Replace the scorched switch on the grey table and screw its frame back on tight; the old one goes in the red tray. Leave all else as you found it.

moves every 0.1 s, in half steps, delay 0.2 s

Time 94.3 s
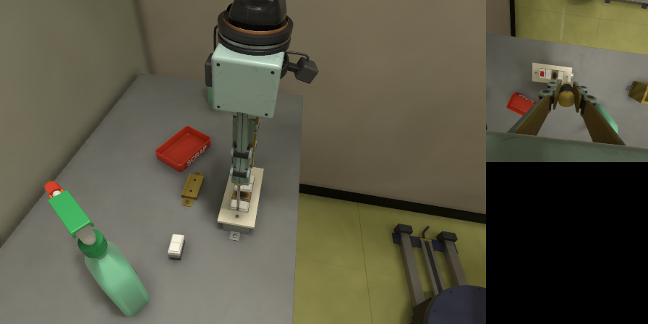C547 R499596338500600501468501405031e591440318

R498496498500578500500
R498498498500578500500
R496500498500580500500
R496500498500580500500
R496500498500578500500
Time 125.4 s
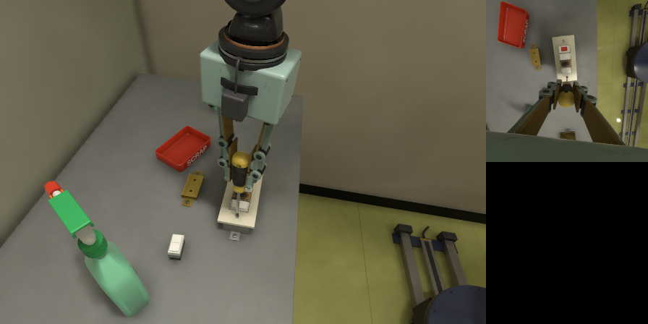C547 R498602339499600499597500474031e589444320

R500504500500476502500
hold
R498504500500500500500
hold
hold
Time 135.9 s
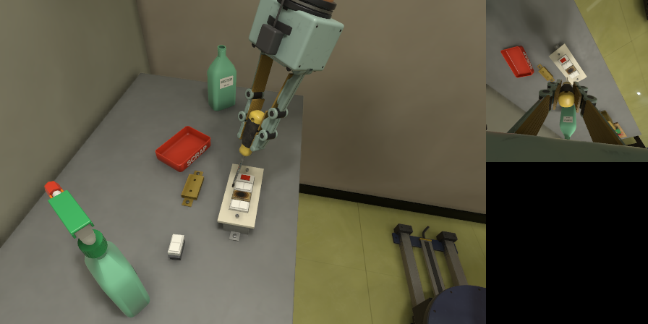C547 R505595361472594483549498413031e605432342

R508510544472564500500
R506510544470564498500
R505512546468562498500
R507512546466562498500
R507514546464560498500
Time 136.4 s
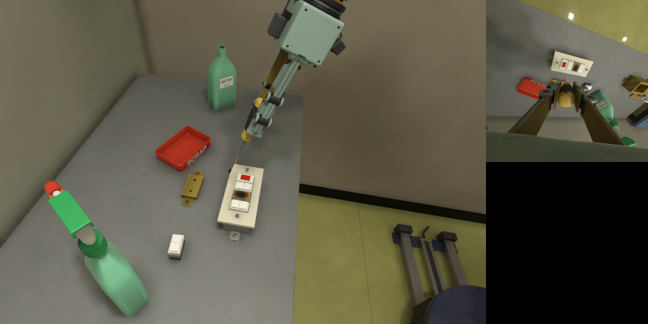C547 R507598373462590478491472404031e608435354

R507516546462558498500
R507520546458558498500
R507520548456558498500
R507524546456554500500
R510526545454552499500
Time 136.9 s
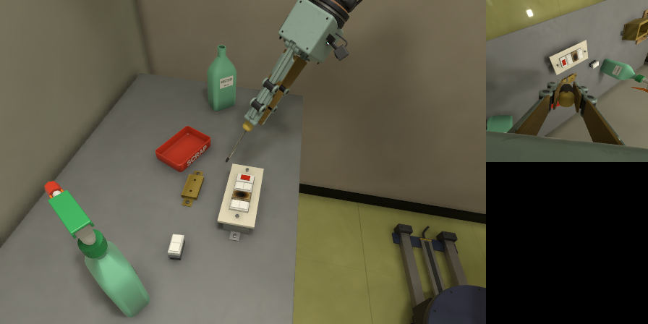C547 R509603386450581471443443440031e611442368

R514530545452552499500
R512534545450550501500
R514538541448548501500
R514540539446546503500
R516544537446544505500
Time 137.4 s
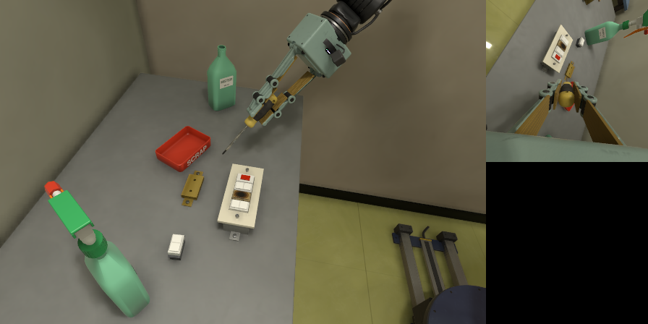C547 R512611398435567464427431503031e615456386

R516548533444544505500
R516552529442542507500
R517556525441540509500
R515560519441538511500
R515562515439538513500
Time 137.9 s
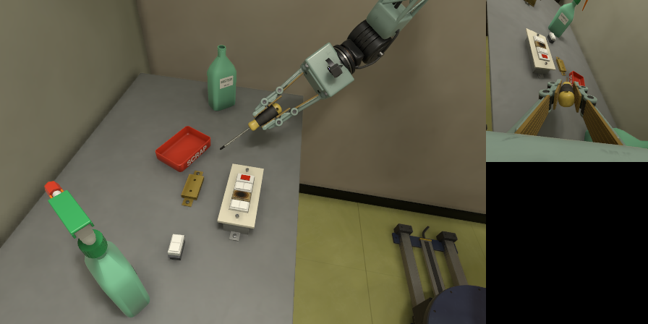C547 R516624407418544463443448564031e617479403

R514568507439536515500
R514572503441534517500
R510572497447530517500
R508564494457524518500
R504548492473516513500
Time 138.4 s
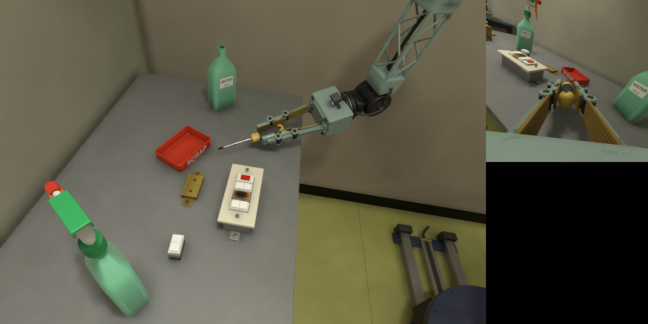C547 R519642409405516475473489596031e616513412

R502532494488508507500
R500520496
R498512498500500498521
hold
hold
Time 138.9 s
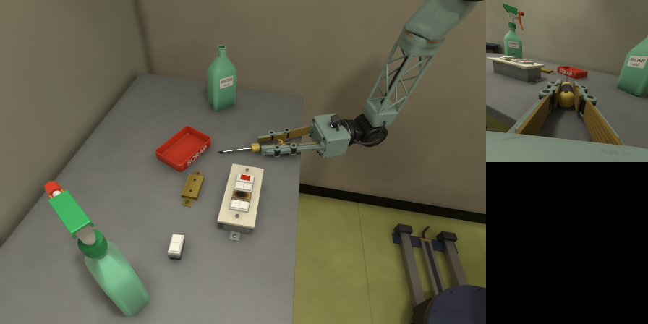C547 R520650408402507481481500598031e614528412

R498502498500500500500
R500500500
hold
hold
hold
